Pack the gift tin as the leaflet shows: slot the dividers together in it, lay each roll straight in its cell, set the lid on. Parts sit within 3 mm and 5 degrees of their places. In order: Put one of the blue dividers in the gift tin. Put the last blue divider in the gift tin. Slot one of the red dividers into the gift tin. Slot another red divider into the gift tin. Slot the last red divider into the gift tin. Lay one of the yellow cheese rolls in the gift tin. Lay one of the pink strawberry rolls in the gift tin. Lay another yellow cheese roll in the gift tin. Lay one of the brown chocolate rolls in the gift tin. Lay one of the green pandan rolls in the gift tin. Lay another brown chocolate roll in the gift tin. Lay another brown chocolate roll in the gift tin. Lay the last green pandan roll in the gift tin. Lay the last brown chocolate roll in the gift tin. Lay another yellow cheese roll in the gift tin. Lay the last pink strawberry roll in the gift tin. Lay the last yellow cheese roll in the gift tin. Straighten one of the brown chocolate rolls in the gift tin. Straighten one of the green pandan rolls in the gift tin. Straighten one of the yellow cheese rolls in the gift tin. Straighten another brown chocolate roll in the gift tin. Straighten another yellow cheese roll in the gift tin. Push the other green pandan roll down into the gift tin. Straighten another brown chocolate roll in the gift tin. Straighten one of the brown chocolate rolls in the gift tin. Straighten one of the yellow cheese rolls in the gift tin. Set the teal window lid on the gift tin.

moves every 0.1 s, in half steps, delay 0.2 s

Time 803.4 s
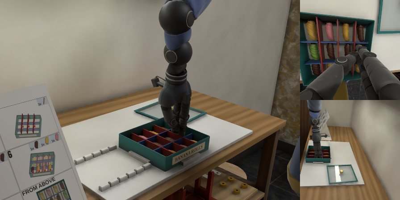C520 R525615511503598522570483569000t500525673i515528692m485529692e577465559

R500494497t500523482i500489499
R497490495t500524482
R494490492t500523483i500492499m500484498
R492494488i500490499
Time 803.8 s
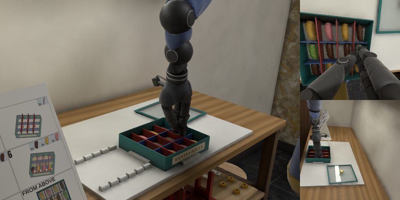C520 R525615512503598522570483569000t500525673i515528692m485528692e577465559

R494502492t500521484i500488498e491502495
R498508496t500522482m500485498
R500506497t500521483m500485498
Rt500520482m500485498
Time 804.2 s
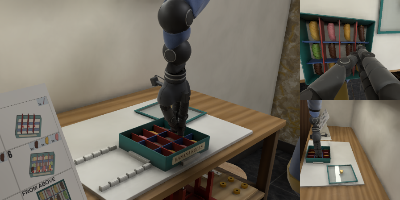C520 R524615511503598522570482569000t500525674i515530692m485528692e576464558

R503498500i500488499m500486498
R506498502i500489499
R506498505t500522480
R506498505t500521480i500491499m500488499
